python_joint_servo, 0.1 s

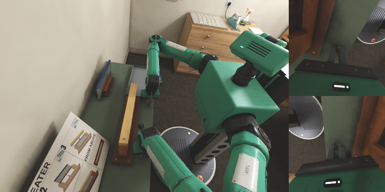R joints 88 39 -97 127 -96 84 -8, 430 -120 25, 0 0 -100, 99 11 0, 12. L joints -61 136 46 124 -85 60 -13, 469 222 25, 0 0 -100, -99 -11 0, 12. Torso joints 526. Base. Camera 562 495 786, -11 -66 -74, -99 2 12
right.servo_j([1.536, 0.685, -1.691, 2.210, -1.678, 1.473, -0.147])
right.gripper.move(0.012)
left.servo_j([-1.069, 2.377, 0.804, 2.158, -1.479, 1.052, -0.229])
left.gripper.move(0.012)
torso.move(0.526)
base.move(0.000, 0.000, 0.000)

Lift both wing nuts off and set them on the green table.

right.servo_j([1.517, 0.683, -1.702, 2.204, -1.705, 1.462, -0.148])
right.gripper.move(0.000)
left.servo_j([-1.086, 2.384, 0.793, 2.153, -1.500, 1.034, -0.219])
left.gripper.move(0.000)
